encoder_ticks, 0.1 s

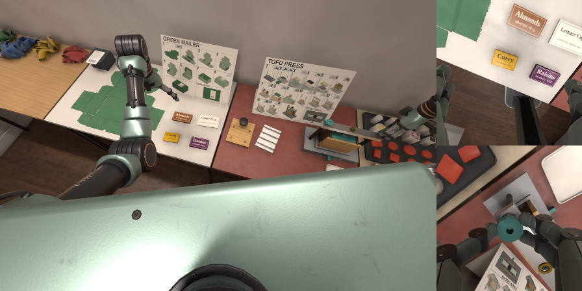R joints 11 65 47 64 -81 -165, 355 -741 218, 0 1 -100, -59 81 1, 23, tips 0 -21 145, 12 19 147, -12 18 146. L joints 37 -6 76 -5 -113 92, 590 192 266, 0 0 -100, 0 -100 0, 126, tips 0 75 145, 12 -74 147, -12 -74 147. Torso joints 945. Base. Camera 112 -9 832, 39 -4 -92, -11 -99 0
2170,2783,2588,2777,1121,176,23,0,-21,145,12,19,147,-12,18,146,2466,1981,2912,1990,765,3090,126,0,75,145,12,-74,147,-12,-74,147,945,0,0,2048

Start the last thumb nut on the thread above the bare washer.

2179,2773,2574,2765,1126,168,8,0,-11,142,12,9,144,-12,13,144,2466,1981,2912,1990,765,3090,126,0,75,145,12,-74,147,-12,-74,147,945,0,0,2048
